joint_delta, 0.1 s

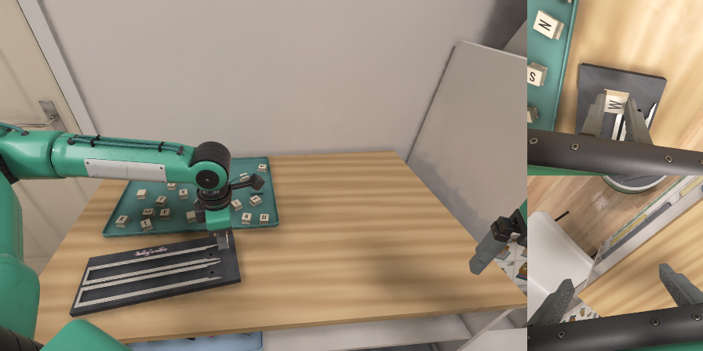R joints 108 52 -88 123 -73 97 -108, 454 -212 231, 0 0 -100, 0 100 0, 110. L joints 96 66 -102 129 88 -84 -169, 439 287 74, 0 0 -100, -79 -61 0, 25. Torso joints 591. Base. Head 25 38. Camera 133 37 555, 72 33 -61, 42 -91 0

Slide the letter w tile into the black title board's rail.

R499500499500499499500500 L482493476491470528501475 T501 B500500500 E499500
